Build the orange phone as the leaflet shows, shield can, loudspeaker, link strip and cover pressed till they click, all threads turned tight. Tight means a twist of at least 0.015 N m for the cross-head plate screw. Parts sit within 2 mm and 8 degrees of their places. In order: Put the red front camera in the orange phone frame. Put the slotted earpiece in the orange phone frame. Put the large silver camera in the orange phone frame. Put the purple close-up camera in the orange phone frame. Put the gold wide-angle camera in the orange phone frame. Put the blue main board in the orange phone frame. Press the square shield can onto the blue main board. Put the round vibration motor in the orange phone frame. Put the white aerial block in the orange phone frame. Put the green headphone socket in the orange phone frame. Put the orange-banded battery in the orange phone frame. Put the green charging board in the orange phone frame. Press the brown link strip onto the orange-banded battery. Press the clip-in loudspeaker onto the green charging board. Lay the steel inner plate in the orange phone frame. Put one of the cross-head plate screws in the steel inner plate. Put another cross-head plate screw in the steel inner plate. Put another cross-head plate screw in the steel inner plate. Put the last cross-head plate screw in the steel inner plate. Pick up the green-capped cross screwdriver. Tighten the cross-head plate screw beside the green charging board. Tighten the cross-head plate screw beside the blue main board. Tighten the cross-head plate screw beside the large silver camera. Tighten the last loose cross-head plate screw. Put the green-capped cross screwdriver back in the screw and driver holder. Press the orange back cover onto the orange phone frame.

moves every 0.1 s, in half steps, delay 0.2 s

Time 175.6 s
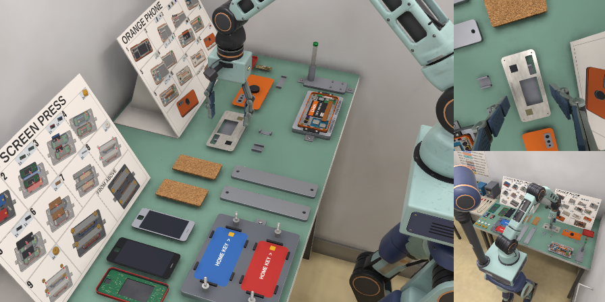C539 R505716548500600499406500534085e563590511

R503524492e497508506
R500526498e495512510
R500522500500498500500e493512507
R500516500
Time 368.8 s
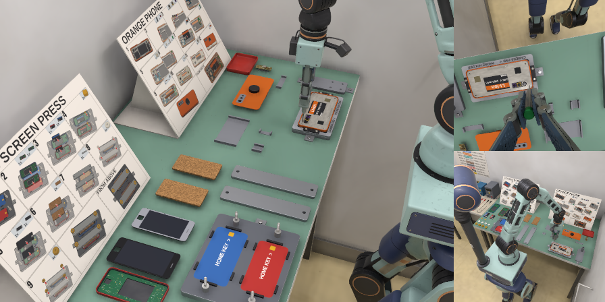C539 R554704551500600500475500403011e589569502

R500506500500506500500
R500504500500536500500
R500502500500568500500
R500502500502582500500
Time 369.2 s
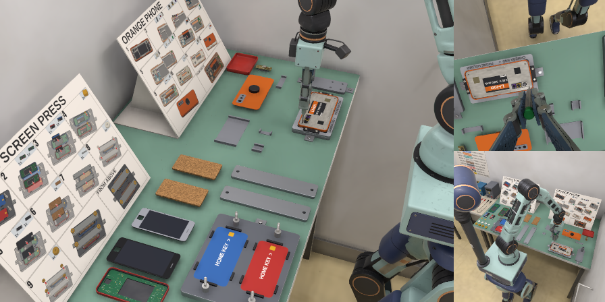C539 R554705551500600500473500404011e588570503

R500502500502584500500
R500502500500584500500e476506482
R500502500500584500500
R500502500502586500500
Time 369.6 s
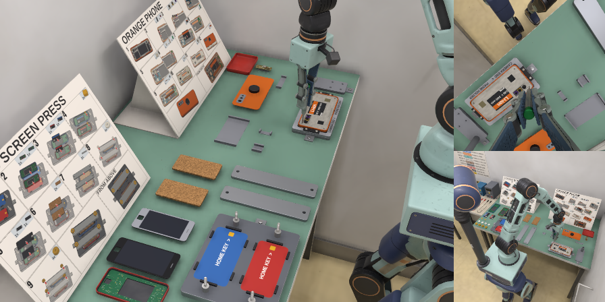C539 R554705551500600500425500434011e585570500

R500502500502580500500
R500502500500550500500
hold
R500502500500502500500
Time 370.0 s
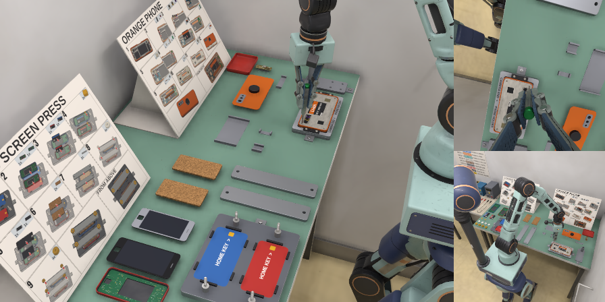C539 R554705551500600500400500491011e580571496

hold
hold
R500498500
R500496500
hold
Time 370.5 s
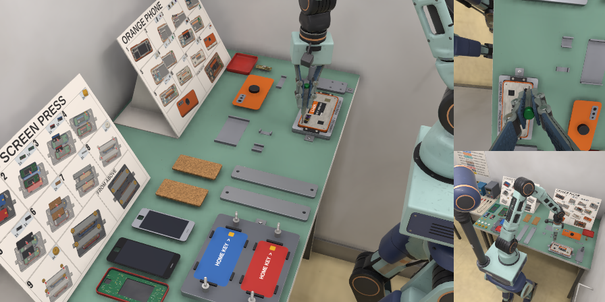C539 R554705551500600500400500498011e579571496

hold
hold
R500498500
R500498498502500500500
hold
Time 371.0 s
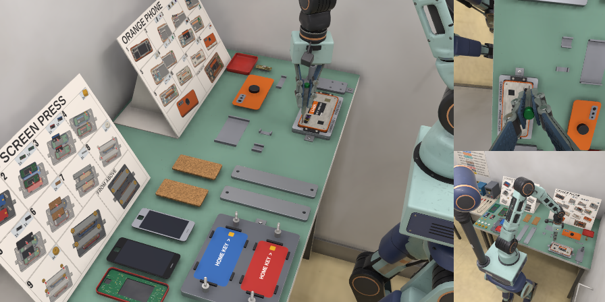C539 R554705551500600500400500498011e580571496

hold
hold
R500502500
R500504500
R500506500
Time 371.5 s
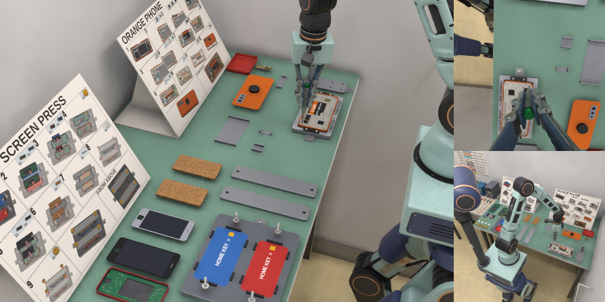C539 R554704551500600501400500498011e580571495

R500506500500508500500
R500504500500546500500
R500504500500586502500
R500504500502604502500
